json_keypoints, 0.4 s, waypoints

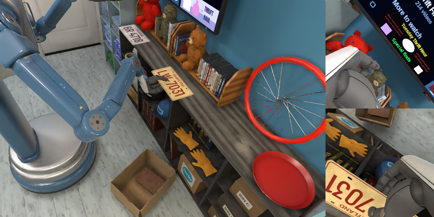R 772 -300 789, 96 -5 -27, -27 1 -96, 40, tips 22 33 177, 30 93 178, 6 95 178, -18 97 173, -39 96 155. L 683 174 1167, 56 -83 -4, -83 -56 0, 136, tips 21 15 175, 30 -148 177, 6 -149 178, -18 -150 173, -40 -147 146. Camera 201 -1148 1676, 39 56 -74, 87 -50 8
{"right": {"points": [656.2, -294.1, 821.4, 779.6, -300.1, 817.7, 763.6, -299.2, 760.4], "thumb": [21.8, 33.4, 176.7], "index": [29.6, 93.2, 178.4], "middle": [5.9, 95.4, 178.0], "ring": [-17.5, 97.1, 172.7], "little": [-39.4, 96.0, 154.9]}, "left": {"points": [615.5, 273.2, 1172.0, 618.1, 130.1, 1167.2, 747.5, 217.7, 1167.3], "thumb": [21.3, 15.4, 175.3], "index": [29.9, -148.4, 177.0], "middle": [5.6, -149.0, 177.9], "ring": [-17.8, -149.9, 172.6], "little": [-39.9, -147.0, 145.9]}}

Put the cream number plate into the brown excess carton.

{"right": {"points": [656.2, -294.0, 821.5, 777.5, -299.8, 809.9, 765.7, -299.1, 768.0], "thumb": [20.8, 41.3, 176.8], "index": [29.6, 82.4, 178.5], "middle": [5.9, 87.1, 178.0], "ring": [-17.5, 88.8, 172.7], "little": [-39.5, 87.7, 154.9]}, "left": {"points": [615.4, 273.4, 1171.9, 618.0, 130.3, 1167.1, 747.4, 218.0, 1167.3]}}
